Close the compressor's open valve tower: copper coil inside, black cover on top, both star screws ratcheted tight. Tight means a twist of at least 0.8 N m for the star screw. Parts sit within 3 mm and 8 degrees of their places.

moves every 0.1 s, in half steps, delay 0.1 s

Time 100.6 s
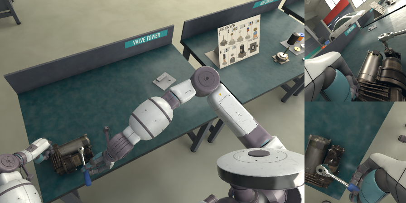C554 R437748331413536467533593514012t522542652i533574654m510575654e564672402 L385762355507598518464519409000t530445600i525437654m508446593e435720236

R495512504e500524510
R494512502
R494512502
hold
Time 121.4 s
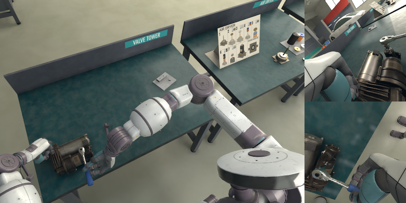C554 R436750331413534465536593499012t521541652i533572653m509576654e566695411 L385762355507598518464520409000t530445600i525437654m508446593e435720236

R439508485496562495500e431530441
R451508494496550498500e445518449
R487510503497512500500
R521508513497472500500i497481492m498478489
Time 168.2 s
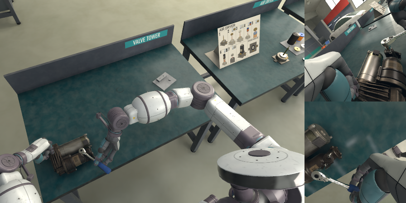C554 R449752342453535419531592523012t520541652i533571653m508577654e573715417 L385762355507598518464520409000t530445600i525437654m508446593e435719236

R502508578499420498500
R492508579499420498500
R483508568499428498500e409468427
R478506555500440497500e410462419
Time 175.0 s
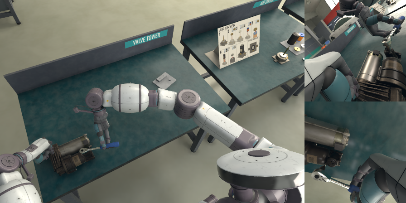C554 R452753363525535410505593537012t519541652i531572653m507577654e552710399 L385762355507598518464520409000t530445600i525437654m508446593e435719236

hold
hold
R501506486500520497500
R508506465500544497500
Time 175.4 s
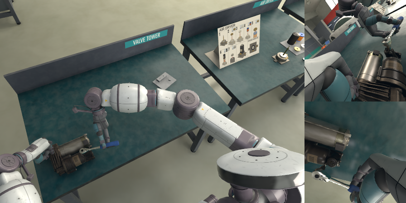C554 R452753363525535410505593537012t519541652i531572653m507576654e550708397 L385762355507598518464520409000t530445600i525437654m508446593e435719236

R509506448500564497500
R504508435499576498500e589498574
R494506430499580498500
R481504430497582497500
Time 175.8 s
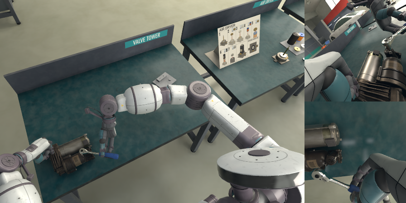C554 R452753350481535408521593531012t519541652i531572653m507576654e567710412 L385762356507598518464519409000t530446600i525438654m508446593e435720236

R470504432497582497500 Li499493501
R463504440497578497500
R458506449497572497500e481422480
R453506456497568497500
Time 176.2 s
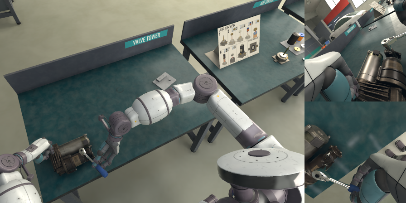C554 R445753337434534433534593514012t520541652i531572653m507576654e573701417 L385762355507598518464520409000t530445600i525437654m508446593e435720236

R448506462497566497500t511541481i499482493
R447508471497562497500e443432440
R444506476497562497500e439478444
R444506482497560497500e437522448 Le500508503
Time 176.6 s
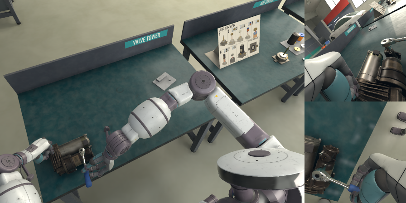C554 R434753330411534470537593497012t520541652i532572653m507576654e564684406 L385762355507598518464520409000t530445600i525437655m508446593e435719236

R441508488497558497500e435548450
R458508496499540498500e460562473
R498508504497498500500e504582520 Li499493501
R533506515497462500500e547588560
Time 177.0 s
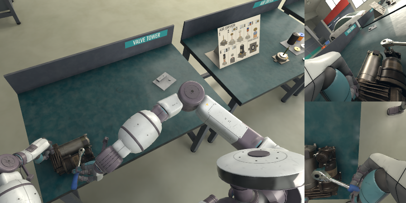C554 R426753329406535501535593485012t520541652i532572653m507577654e552691397 L385762355507598518464520409000t530445600i525437655m508446593e435720236

R552506525497440500500 Li499494501
R553506534497432500500 L495540504i499494501
R549508540497430500500e571542558 L497540503
R544506547496430498500e560540544
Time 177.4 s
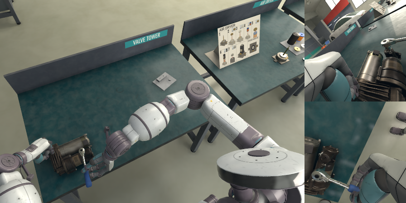C554 R437753331415535461538593501012t520541652i532572653m507576654e564705410 L385762355507598518464520409000t530445600i525437654m508446593e435720236

R539506554497430497500e543544530 L497542503
R534508560499428498500e528548518
R527508568499422498500e508542504
R520508574497420500500e486528489
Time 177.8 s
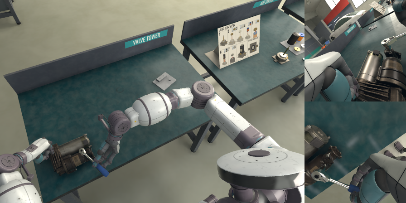C554 R448753340445536424533592520012t519541652i532572653m507576654e573714417 L385762355507598518464519409000t530445600i525437654m508446593e435720236

R508508576499420498500
R498508579499418498500
R488508577499420498500 Li499493501
R482508564499432498500e409466424 Li499493501
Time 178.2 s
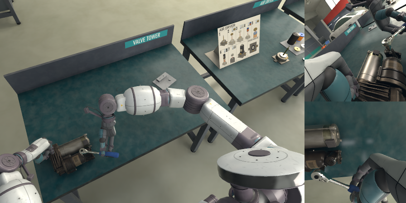C554 R453753355497535406516593534012t519541652i532572653m507577654e566717411 L385762356507598518464519409000t530445600i525437654m508446593e435720236

R481504544500452497500 Li499493501
R492502506500494497500 Li499493501
R504506471500534497500 Li499493501
R509508448500562500500
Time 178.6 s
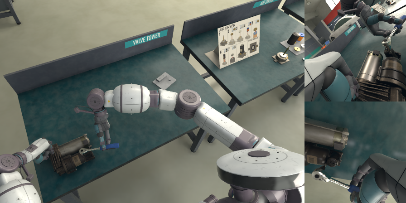C554 R452753360516535408509592537012t519541652i532571653m507576654e554712400 L385762355507598518464520409000t530445600i525437655m508446593e435720236

R502504436499576498500
R493502428497580497500e570498554 Li499493501
R482504427497580497500
R473506432499580498500 Li499493501
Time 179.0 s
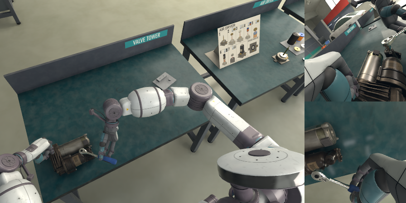C554 R451753346466535413527592527012t520541652i532572653m507576654e570715415 L385762355507598518464519409000t530445600i525437654m508446593e435720236

R465504441497576497500
R458506449497570497500
R450506455497568497500
R446506462497568497500
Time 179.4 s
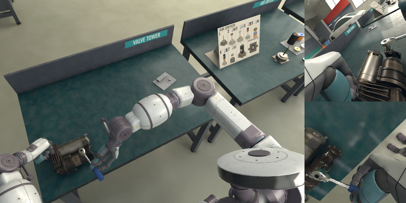C554 R442753335426535443536593509012t520541652i532572653m507576654e572706416 L385762355507598518464519409000t530445600i525437654m508446593e435720236

R443506469497566497500
R440508474499566498500e432490442
R439508483499564498500e432532442
R446508490496556498500e437528443
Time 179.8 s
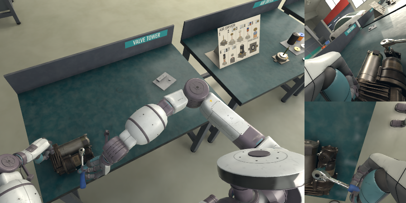C554 R430753329408535484536593492012t520541652i532572653m507576654e559696405 L385762355507598518464520409000t530445600i525437655m508446593e435720236

R474504500496524498500
R514508507497482500500
R544506519497450500500 Li499494501
R553504527496436498500
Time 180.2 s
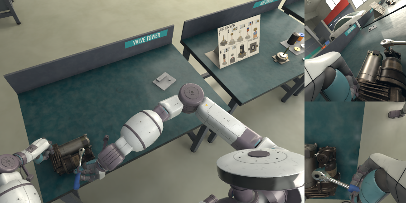C554 R429753329407535490536593489012t520541652i532572653m507576654e554700401 L385762355507598518464520409000t530445600i525437655m508446593e435720236

R553506537496430498500 Li499494501
R547510542497430500500e567536554
R541508547499432498500
R535506552499432498500
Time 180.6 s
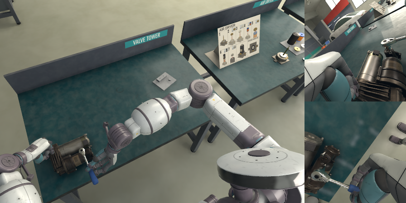C554 R441753334423535447537593507012t520541652i532572653m507576654e568708414 L385762355507598518464520409000t530445600i525437654m508446593e435720236

R531506560497428497500
R525506568497424497500
R517508574499420498500
R505508576499418498500
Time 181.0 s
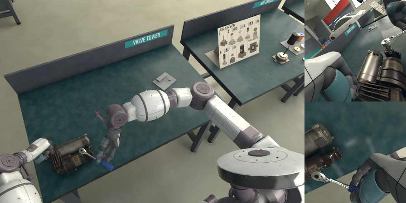C554 R450753345461536415529592526012t520541652i532572653m507576654e573716416 L385762356507598518464519409000t530445600i525437654m508446593e435720236

R495508579499418498500
R486508571499424498500e412468430 Li499493501
R480506558500436497500e410452421 Li499493501
R484504531500464497500e443472446 Li499493501
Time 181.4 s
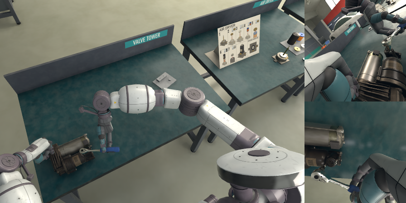C554 R452753360513535407510593536012t519541652i532571653m507577654e560715406 L385762356507598518464519409000t530445600i525438654m508446593e435720236

R496504495500506497500e511504507 Li499493501
R506506467500544497500
R507506445500568497500 Li499494501
R500506430499578498500
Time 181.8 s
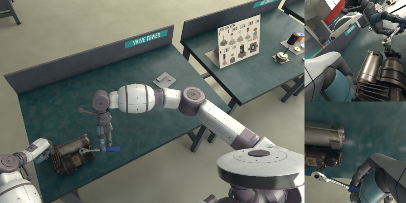C554 R453753357503535407514592535012t519541652i532571653m507576654e559713406 L385762356507598518464520409000t530445600i525438654m508446593e435720236

R489504424499582498500
R477504428497582497500
R470504434497578497500e514460511 Li499493501
R462504444497574497500e495446497
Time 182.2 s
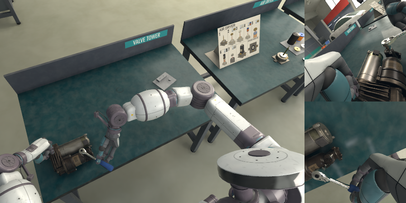C554 R448753341450535421531593522012t520541652i532572653m507576654e573714417 L385762355507598518464519409000t530445600i525437654m508446593e435720236

R457506450497570497500e475438482
R449506457497568497500e457432466
R447506463497566497500e446426453
R442506470497566497500e436456444
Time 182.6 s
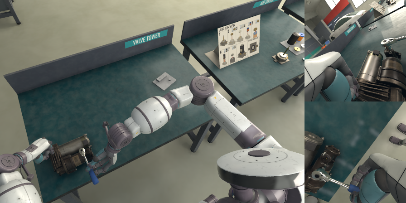C554 R438753332417535456537593503012t520541652i532572653m507576654e569701413 L385762355507598518464519409000t530445600i525437654m508446593e435720236

R438508475497566497500e433510444
R440508484496562498500e432536442 Li499494501
R450508492497550500500e448540452 Li499494501
R486506501497512500500e489550493
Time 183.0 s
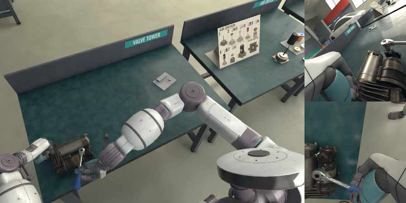C554 R427753329406535496535593486012t520541652i532572654m507576654e555698401 L385762355507598518464520409000t530445600i525437654m508446593e435720236

R524506511497470497500e533548537
R549504522496444498500e566542565 Li499494501
R553506529497434500500e576532567 Li499494501
R550508536497430500500e572526560
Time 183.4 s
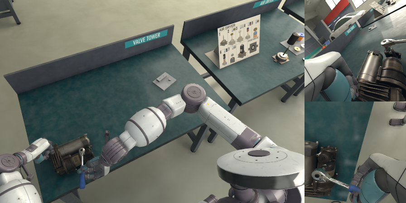C554 R433753330409535476537593494012t520541652i532572654m507576654e559707405 L385762356507598518464520409000t530445600i525437654m508446593e435720236

R548508546497428500500e562534547
R542506551497428497500e548546533
R535506559497428497500e531548519 Li499494501
R529510564499426498500e514540507
